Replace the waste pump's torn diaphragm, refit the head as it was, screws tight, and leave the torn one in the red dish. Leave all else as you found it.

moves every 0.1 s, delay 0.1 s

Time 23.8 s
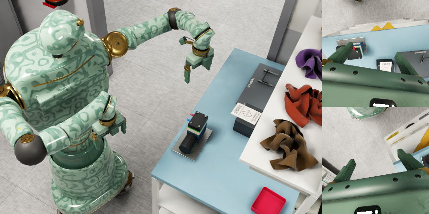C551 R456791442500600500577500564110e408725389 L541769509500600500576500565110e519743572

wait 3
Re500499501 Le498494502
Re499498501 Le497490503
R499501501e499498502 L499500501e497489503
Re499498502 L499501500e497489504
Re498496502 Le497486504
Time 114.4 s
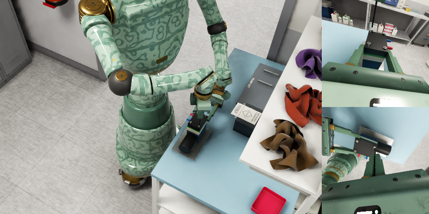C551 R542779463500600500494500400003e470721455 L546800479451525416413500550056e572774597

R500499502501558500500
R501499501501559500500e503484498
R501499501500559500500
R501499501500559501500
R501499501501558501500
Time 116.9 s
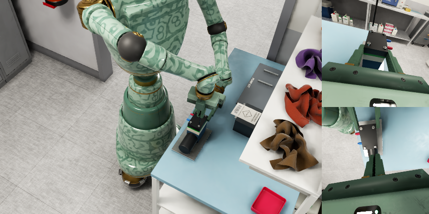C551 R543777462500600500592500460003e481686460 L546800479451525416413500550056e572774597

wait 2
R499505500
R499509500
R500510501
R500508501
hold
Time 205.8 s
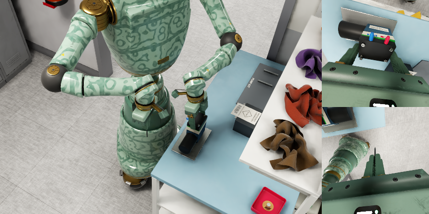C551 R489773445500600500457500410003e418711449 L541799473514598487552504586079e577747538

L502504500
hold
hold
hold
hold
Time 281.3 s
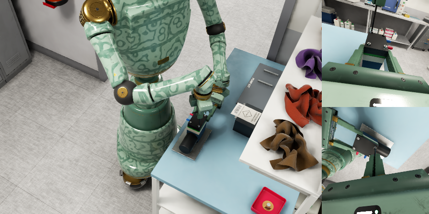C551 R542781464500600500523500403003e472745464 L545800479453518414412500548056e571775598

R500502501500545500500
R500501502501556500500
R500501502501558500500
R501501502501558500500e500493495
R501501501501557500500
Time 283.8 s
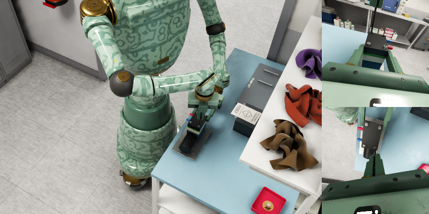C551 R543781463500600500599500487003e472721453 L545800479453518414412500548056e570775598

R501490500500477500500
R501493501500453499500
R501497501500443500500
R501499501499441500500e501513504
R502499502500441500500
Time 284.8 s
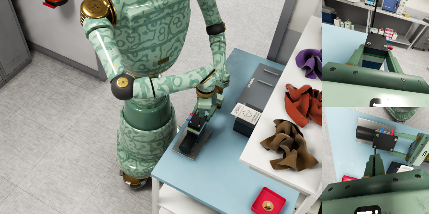C551 R544778464500600500495500600003e472728455 L545800479453518414412500548056e570775598

R499499502500441500500
R498499502500441500500e500513506
R498499502499440500500
R498499501499441500500
R498499500499441500500
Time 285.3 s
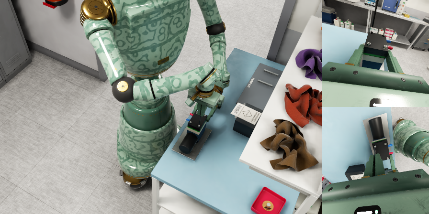C551 R543778465500600500409500541003e472734458 L545800479453518414412500548056e571775598

R498499500500441499500e499513506
R498500500500441499500
R498500500499440500500
R498499499499441500500e501512508
R498499499499441500500
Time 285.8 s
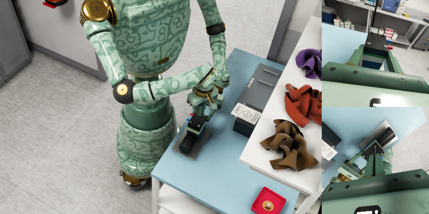C551 R542777465500600500423500437003e472739461 L545800479453518414412500548056e571775598

R499500499499441500500e500505503
R499500499499441500500e499499499
R500500498500440500500
R500499498500445500500
R500500500500466500500
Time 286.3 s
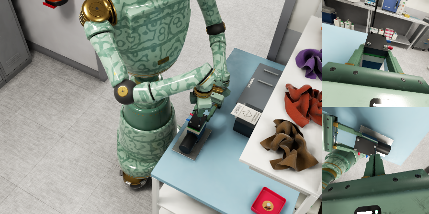C551 R542777464500600500522500402003e472742463 L545800479453518414412500548056e571775598

R500499500500487500500
hold
hold
R499505501
R499510501500501500500
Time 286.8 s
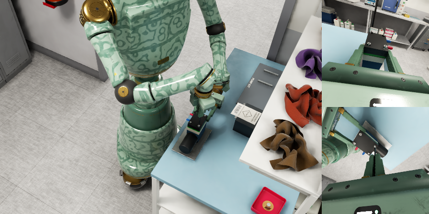C551 R542777464500600500541500409003e473744464 L545800479453518414412500548056e570775598

R500511501
R500508501500504500500
R500504501500524499500
R499502502500547500500
R500501502501557500500
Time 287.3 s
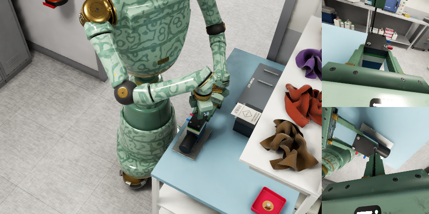C551 R542781464500600500518500402003e472746465 L545800479453518414412500548056e570775598

R500501502501559500500
R501501502501560500500e500492494
R501501502501560500500
R502501502501560501500
R502501501501559500500e501492496
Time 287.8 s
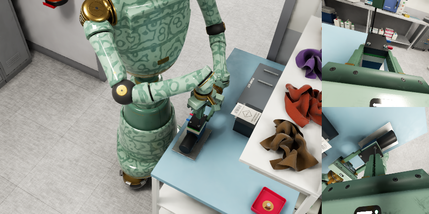C551 R542782465500600500420500440003e471741461 L545800479453518414412500548056e570775598

R502501501500559500500
R502501501500559500500
R502501500501559500500
R502501500501558500500e501494497
R502501499501559500500
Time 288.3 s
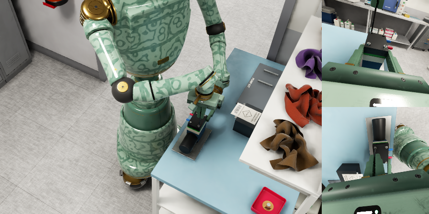C551 R543782465500600500410500544003e472735458 L545800479453518414412500548056e570775598

R501501499500560500500
R501501499500559500500
R501501499500559500500
R500501499501558500500e499494497
R500501499501559499500
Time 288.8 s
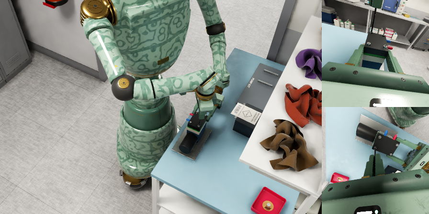C551 R544782464499600500499500600003e472729456 L545800479453518414412500548056e571775598

R500501499500559500500
R499501499500559500500
R499501499501559500500
R499501500501560500500e498493497
R498501500500560500500
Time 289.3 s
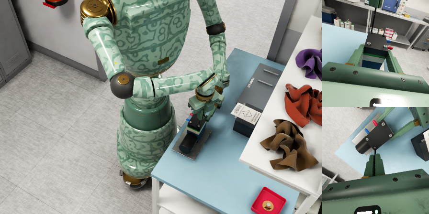C551 R543781463500600500589500546003e472724454 L545800479453518414412500548056e571775598

R498501501500556500500
R499497501500535500500
R500492501500509500500
R501491501500477500500
R501493500500453499500
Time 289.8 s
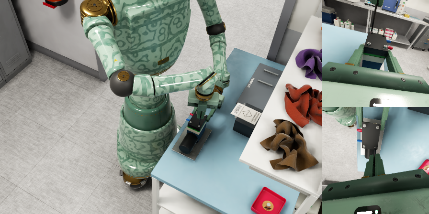C551 R543780463500600500599500489003e472720453 L545800479453518414412500548056e571775598

R501497501500443500500e500512504
R501498501500441500500
R501499501500441500500
R501499501499441500500
R501499502499440499500
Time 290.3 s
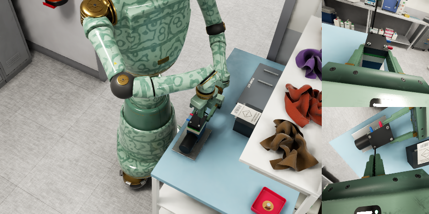C551 R543778463500600500558500581003e472724454 L545800479453518414412500548056e570775598

R500499502499441499500e500514505
R499499502499441500500
R499499502499440500500
R499499502500441500500
R499499502500441500500e501512505
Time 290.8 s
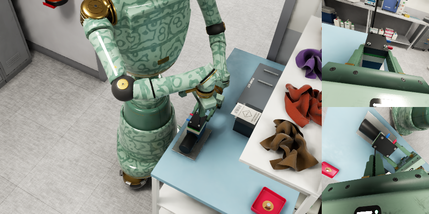C551 R543778464500600500453500588003e472730456 L545800479453518414412500548056e570775598

R498499502499440500500
R498499501499441500500
R498499500499441500500e500512506
R498500500500442500500
R498500500500441499500
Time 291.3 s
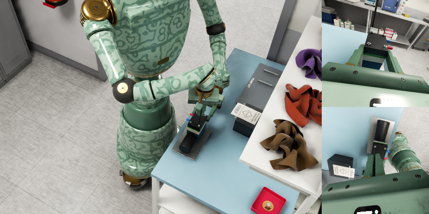C551 R543778465500600500400500498003e472736459 L545800479453518414412500548056e571775598

R498499500499440499500
R498499500499441499500e501512509
R498499499499441500500
R499500498499440500500e501505504
R499500498499440500500e500500499
